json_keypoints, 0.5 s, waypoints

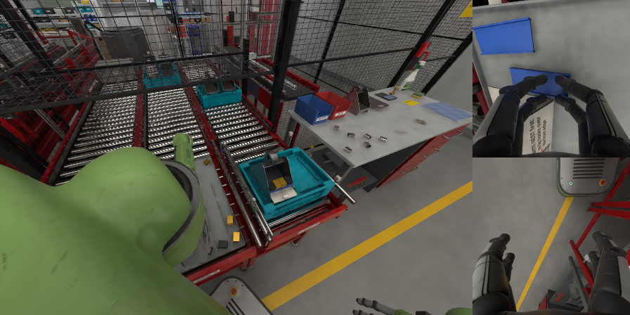R 354 -291 98, 0 0 -100, 0 100 0, 126, tips 18 -74 147, 18 74 147, -18 74 147, -18 -74 147. L 281 676 32, -25 12 -96, 87 -40 -27, 11, tips 18 13 146, 18 -14 147, -18 -15 147, -18 14 146. Base. Head 43 46. Camera 91 56 770, 51 47 -72, 68 -73 0
{"right": {"points": [354.4, -291.2, 217.7, 354.2, -364.3, 97.7, 354.2, -218.2, 97.6], "thumb": [18.4, -73.8, 146.7], "index": [18.4, 73.6, 146.7], "middle": [-18.4, 73.6, 146.7], "ring": [-18.4, -73.7, 146.7]}, "left": {"points": [311.0, 661.3, 146.9, 295.0, 669.5, 27.3, 268.0, 682.1, 35.8], "thumb": [18.4, 12.9, 146.2], "index": [18.4, -14.0, 146.6], "middle": [-18.4, -14.5, 147.0], "ring": [-18.4, 14.1, 146.2]}, "base": [0.0, 0.0, 0.000], "head": [0.750, 0.799]}

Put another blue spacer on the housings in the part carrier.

{"right": {"points": [354.4, -291.1, 217.7, 354.3, -364.1, 97.7, 354.3, -218.0, 97.7]}, "left": {"points": [367.0, 634.6, 146.0, 353.3, 641.4, 25.7, 321.9, 656.0, 35.4], "thumb": [18.4, 17.4, 147.2], "index": [18.4, -14.7, 146.9], "middle": [-18.4, -14.2, 147.1], "ring": [-18.4, 14.8, 147.0]}, "base": [0.0, 0.1, 0.000]}
